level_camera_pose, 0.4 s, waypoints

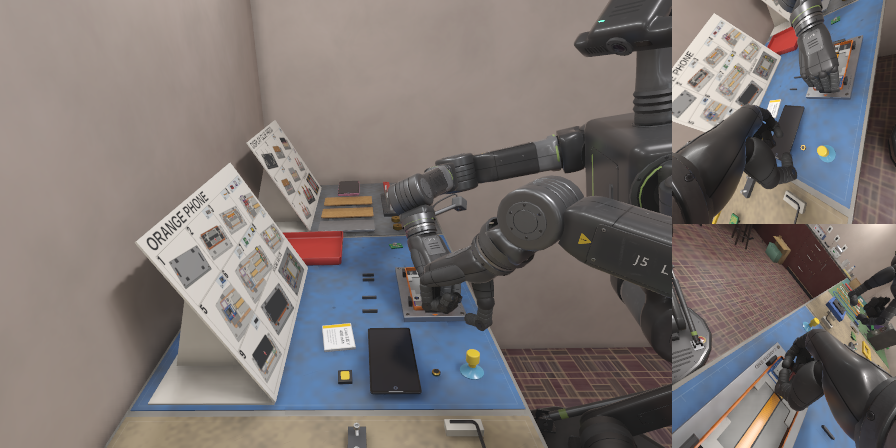R 179 456 705, -1 100 -5, 30 -5 -95, 0, tips 18 38 104, 19 55 106, 7 44 71, -10 40 63, -21 39 57. L 153 363 520, 0 100 0, 67 0 -74, 14, tips 17 -26 106, 17 -67 107, 6 -44 74, -10 -40 66, -22 -39 60. Base. Camera 470, -2 37 93, 100 5 0
R545614426499600495530495405000t500500500i500500500m500500500r500500500l500500500 L538591380500600500567500426014t500500500i500500500m500500500r500500500l500500500 B500500500

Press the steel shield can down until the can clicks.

R544610436500600495529495404019t499486502i497515502m500500503r500500503l500500503 L538591380500600500567500426015i500501500l500500499
